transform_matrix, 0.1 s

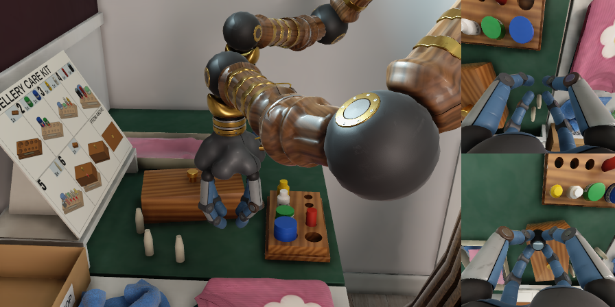R 523 -128 130, 0 0 -100, 70 72 0, 28, tips 0 -24 179, 24 1 179, 0 24 179, -25 1 179. L 536 115 110, -1 -1 -100, -75 67 0, 32, tips 0 25 179, 25 0 179, 0 -26 178, -26 0 179. Base. Camera 491 952 652, 5 -90 -44, -100 -5 -1
right matrix: -0.715 0.699 0.004 0.523 0.699 0.715 -0.001 -0.128 -0.003 0.002 -1.000 0.130; gripper: 0.028; thumb: 0.000 -0.024 0.179; index: 0.024 0.001 0.179; middle: 0.000 0.024 0.179; ring: -0.025 0.001 0.179
left matrix: -0.666 -0.746 -0.007 0.536 -0.746 0.666 -0.007 0.115 0.010 0.000 -1.000 0.110; gripper: 0.032; thumb: 0.000 0.025 0.179; index: 0.025 0.000 0.179; middle: 0.000 -0.026 0.178; ring: -0.026 0.000 0.179
base: 0.000 0.000 0.000

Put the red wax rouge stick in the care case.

right matrix: -0.702 0.712 0.000 0.502 0.712 0.702 0.003 -0.102 0.003 0.002 -1.000 0.131; gripper: 0.013; thumb: -0.001 -0.015 0.174; index: 0.010 0.001 0.172; middle: 0.001 0.009 0.172; ring: -0.015 0.002 0.174
left matrix: -0.650 -0.760 -0.005 0.573 -0.760 0.650 -0.005 0.120 0.007 0.001 -1.000 0.105; index: 0.026 0.000 0.179; ring: -0.027 0.000 0.179
